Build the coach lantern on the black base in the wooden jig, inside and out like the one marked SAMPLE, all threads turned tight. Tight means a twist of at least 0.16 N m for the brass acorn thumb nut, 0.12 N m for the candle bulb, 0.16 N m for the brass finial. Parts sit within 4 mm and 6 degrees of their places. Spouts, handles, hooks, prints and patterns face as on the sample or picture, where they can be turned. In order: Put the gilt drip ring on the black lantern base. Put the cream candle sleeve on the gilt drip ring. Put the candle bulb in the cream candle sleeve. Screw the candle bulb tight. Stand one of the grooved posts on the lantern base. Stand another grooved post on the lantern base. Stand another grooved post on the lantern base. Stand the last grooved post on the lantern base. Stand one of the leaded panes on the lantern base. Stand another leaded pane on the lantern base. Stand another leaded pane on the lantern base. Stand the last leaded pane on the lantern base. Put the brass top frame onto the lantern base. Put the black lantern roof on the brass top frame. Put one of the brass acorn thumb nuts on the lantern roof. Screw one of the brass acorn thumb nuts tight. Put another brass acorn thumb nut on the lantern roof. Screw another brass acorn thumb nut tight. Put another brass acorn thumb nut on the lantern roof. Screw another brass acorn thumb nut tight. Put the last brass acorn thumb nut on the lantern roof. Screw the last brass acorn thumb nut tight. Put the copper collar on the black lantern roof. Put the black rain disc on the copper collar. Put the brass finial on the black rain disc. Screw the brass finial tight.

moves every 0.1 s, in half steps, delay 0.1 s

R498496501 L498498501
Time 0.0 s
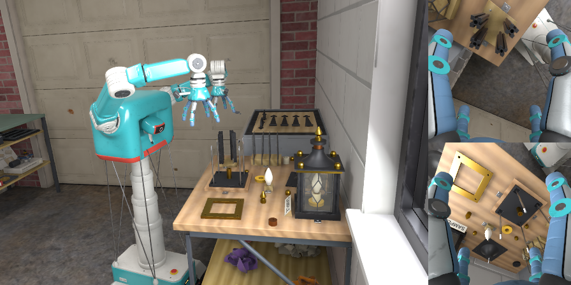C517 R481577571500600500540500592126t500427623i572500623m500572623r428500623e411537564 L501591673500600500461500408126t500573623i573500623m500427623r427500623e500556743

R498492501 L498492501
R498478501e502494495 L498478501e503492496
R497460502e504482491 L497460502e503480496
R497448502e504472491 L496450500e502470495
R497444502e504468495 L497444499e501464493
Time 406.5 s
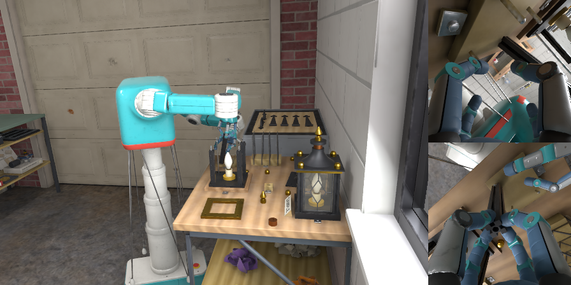C517 R508621659482598508598519494013t500485623i510500621m500511621r482500622e508567585 L503645679457545422587499451058t500527623i526500623m500456623r436500621e464615758

R506498500496526500500t499529479m497467472r540500467
R504498496496530500500t499529479m496467472
R502498494494532500500t499529479m496467472r539500466
R503498492494534502500t499529479i472500478m495467471r539500464
R501498490492536501500t499529480m495467472r538500464e497486488
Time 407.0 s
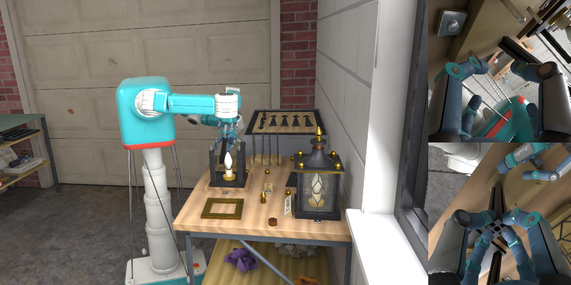C517 R508621658482598509594519471012t500485623i512500622m500511621r486500622e507567583 L503645679457545422587499451058t500527623i526500623m500456623r436500621e464615758

R499498486492536501500t499529479i469500477m495468472r537500465e495490484
R499498484492536503500t499529479m495468472e495492484
R498498480492536503500t499528480m496467471r534500468e495498486
R496498478490538503500t499528479i466500475m496467470r533500469e495496486
R496498478490536503500i461500467m500467471r531500474
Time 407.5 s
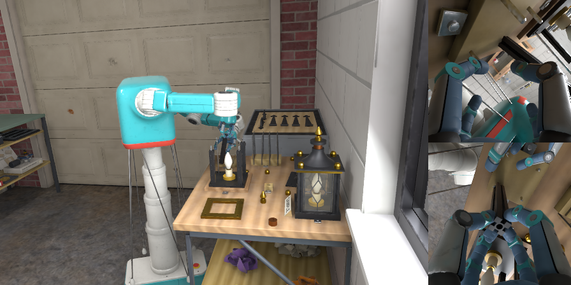C517 R508621657483598510579520443013t500485623i517500623m500511621r490500620e507565581 L503645679457545422587499451058t500527623i526500623m500456623r436500621e464615758

R496498478492524503500
hold
hold
R497500486496492500500 L514502521
R497500492498480498500 L517498511
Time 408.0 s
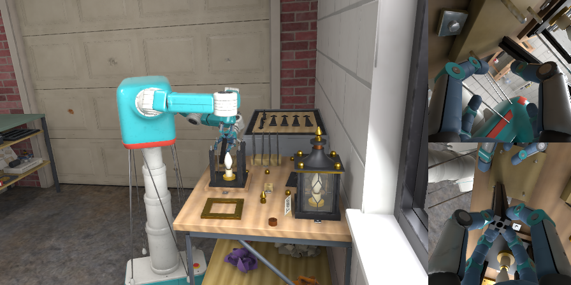C517 R507621656483598511570520431013t500484623i519500624m500511621r491500620e506565579 L503645679457546422587499451058t500527623i526500623m500456623r436500621e464615758

R496502496500472498500 L520496503
R496502500502470498500 L520492499
R496502504502468498500 L518490495
R496504506502470498500i461500468r530500473 L517488493
R496502504502480500500t500528480i463500470 L510490495
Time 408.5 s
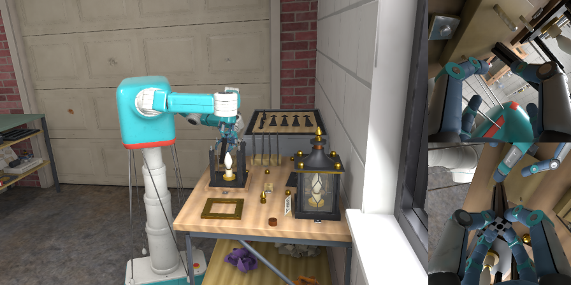C517 R507621657483598509585519451013t500485623i516500623m500511621r490500620e507565581 L506644677462546419591501458058t500527623i526500623m500456623r436500621e464615758

hold
Rt500527481i465500472m499466470r532500472
R496502500
R496502500500498500500
R500502502500490500500i467501473m499466470r533500471
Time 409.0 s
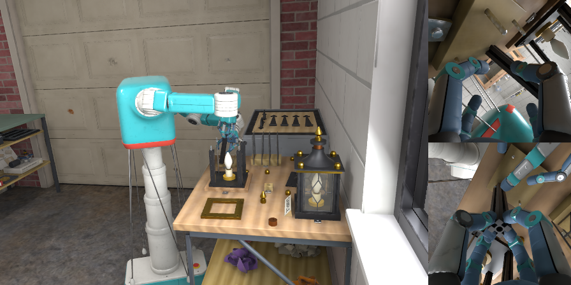C517 R507621658482598509589520459012t500487622i514500622m500512621r488500621e507566582 L507643676465546419592501461058t500527623i526500623m500456623r436500621e464615758

R502502502502484498500i467501473m498466470
R506500502504480498500t499526482i467501474m498466470r533501471
R508500505504480498500t499526482i468501475m498466470r534501471
R512500505504478498500t499526482i468501475m497466470r534501470
R514500507504476496500t499526482i469501476m497466470r534501470
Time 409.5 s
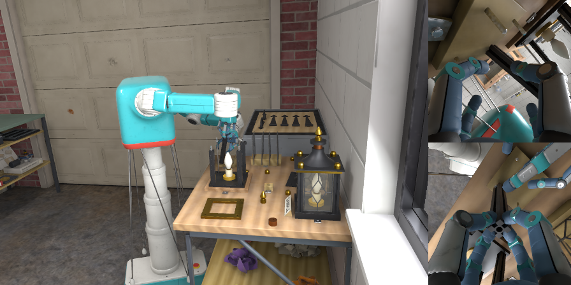C517 R508621658482598508593520471012t500487622i513500622m500512621r487500621e507566583 L507643676465547419592500461058t500527623i526500623m500456623r436500621e464615758

R516498507504476496500t499527480i469501476m497466469r535501469
R518498507504478496500t499527480i471501478m496466469r537501468
R519498509506478494500t499528480i472501479m496466469r537501468
R521498510506476494500t500529479i468500471m500467471r537500470
R523496510506474494500
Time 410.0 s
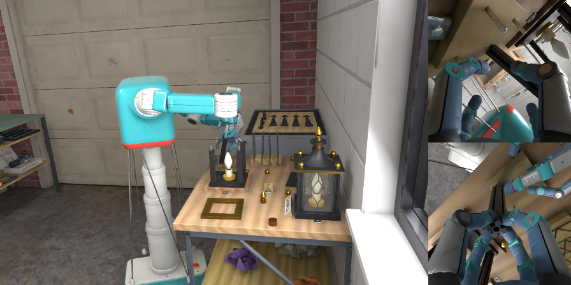C517 R508621659481598507597520488013t500485623i510500621m500511621r484500622e508567584 L507643676466547419592500461058t500527623i526500623m500456623r436500621e464615758

R525496510504478494500
R524496504502498496500
R522496500500518496500
R518496495496528498500
R517496491496532498500
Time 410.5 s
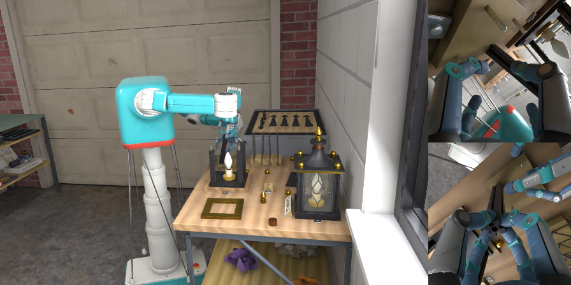C517 R509621659480598507598520491013t500485623i509500621m500511621r482500623e508567585 L507643676466547419592500461058t500527623i526500623m500456623r436500621e464615758

R517496489494534498500
R515498487494536500500
R513498485494536500500
R509498483494536500500i466500470m500470475r534500472
R510498479492538501500
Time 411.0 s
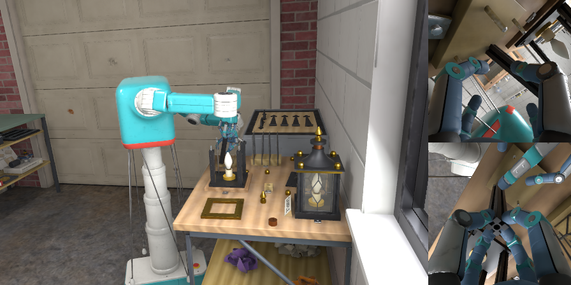C517 R509621658481598508590521462011t500484623i513500622m500508620r487500622e507566582 L507643676466547419592500462058t500527623i526500623m500456623r436500621e464615758

R508498477490538501500
R506498474490540501500m500470473r533500471
R506498474490536501500e495488484
R508500479494512500500i461500468r530500473e497486488
R511500483498486498500e500492500
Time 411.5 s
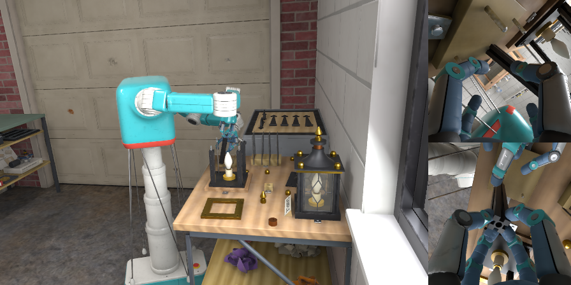C517 R508621657482598509574520436013t500484624i519500623m500510621r491500620e506565580 L507643676466547419592500461058t500527623i526500623m500456623r436500621e464615758

R513500489502472498500e500502500
R515498493502468496500
R514498495502468496500
R516498499504466496500i463500470m500470474r532500472
R516498501504466494500
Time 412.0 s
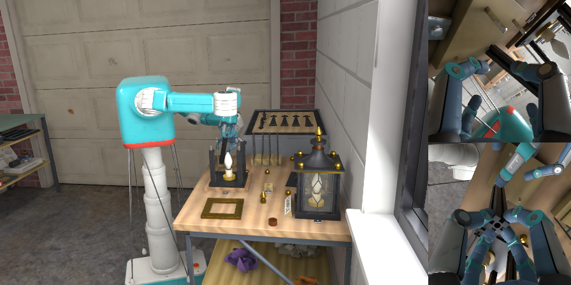C517 R509621657481598509587521456012t500483624i515500622m500508620r488500621e507565582 L507643676466547419592500461058t500527623i526500623m500456623r436500621e464615758

R516498503504466494500i466500473m500472477r534500471
R518498507506464494500
R519498509506462494500t500532477i469500474m499472476r536500469
R519498511507462492500i471499476m499472475
R519498511507466492500i469500472m500471474
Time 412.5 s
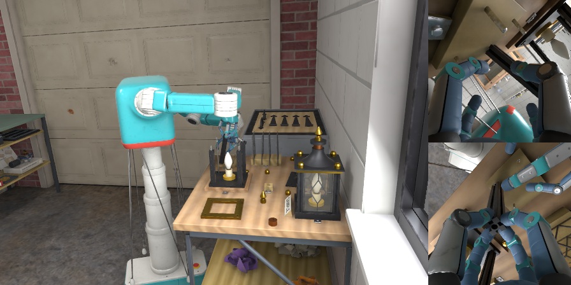C517 R509621659480598507597521485012t500482624i510500621m500508620r483500623e507566584 L507643676466547419592500461058t500527623i526500623m500456623r436500621e464615758

R518498507504488496500
R510498501500514498500i473500476m500474477r539500469
R508498497496530498500
R505498492494536500500m500476479
R503496490494538500500i472499476m500477480r537499470
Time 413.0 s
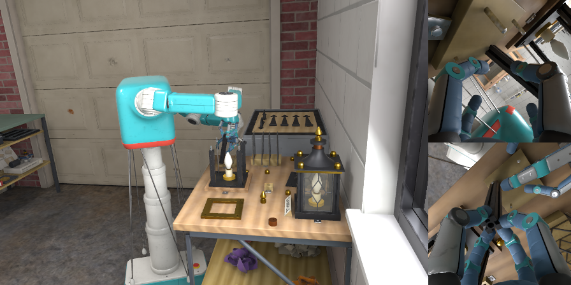C517 R510621659481598507597520487013t500478625i508500620m500504618r484500623e508566584 L507643676466547419592500462058t500527623i526500623m500456623r436500621e464615758

R501498490494538500500i471499475m500479482r535499472
R499498488494538502500t500538475i469499473m500481484r534499473
R497498488494538502500i467498471m501483486r532498474
R495498488492538501500i467498471m501486488r530498476
R493498485490538501500i466497470m501485489r528497477
